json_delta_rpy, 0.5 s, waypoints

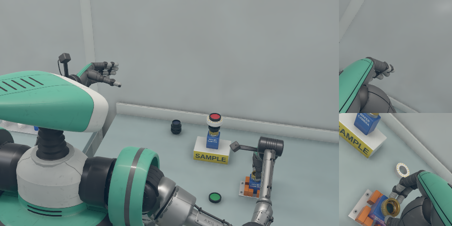R 451 -498 80, -1 -1 -100, 100 8 -2, 27, tips 14 25 124, 23 68 125, 6 67 124, -9 41 57, -21 41 52. L 482 -14 374, 37 -90 -20, -92 -38 -1, 96, tips 15 12 123, 21 -106 124, 4 -106 125, -13 -107 122, -28 -104 102. Base. Camera -754 -450 1126, 81 17 -57, 21 -98 1

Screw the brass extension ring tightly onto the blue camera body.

{"right": {"position": {"x": 0.9, "y": 2.8, "z": -1.9}, "rotation": {"roll": 0.3, "pitch": -0.9, "yaw": -63.8}, "grip": 0.11, "thumb": {"thumb_x": 4.9, "thumb_y": 26.1, "thumb_z": -8.0}, "index": {"index_x": -1.0, "index_y": -12.0, "index_z": -3.0}, "middle": {"middle_x": -0.6, "middle_y": -11.0, "middle_z": -3.5}, "ring": {"ring_x": -1.2, "ring_y": 2.3, "ring_z": -1.5}, "little": {"little_x": 0.0, "little_y": 1.0, "little_z": -1.1}}, "left": {"position": {"x": 0.6, "y": 0.1, "z": -0.1}}}
